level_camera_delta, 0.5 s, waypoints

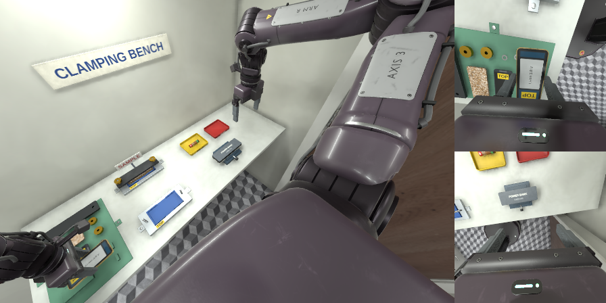R 78 382 514, 0 100 0, 74 0 67, 110. L -428 576 26, 0 100 0, 76 1 -65, 58. Base. Camera 661, 0 78 63, 100 0 0

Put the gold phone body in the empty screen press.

R501501501 L632501649499507499496 B500500500
